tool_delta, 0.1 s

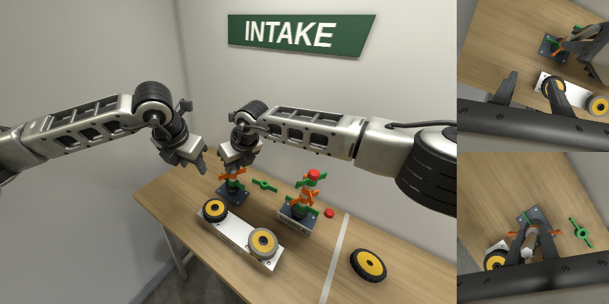R 14 373 410, -18 94 28, 85 0 53, 23. L -92 318 357, 16 94 31, 88 0 -47, 50. Base. Camera 1340, 0 61 80, 100 0 0

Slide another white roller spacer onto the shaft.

R500500500500500500477 L500500500 B500500500
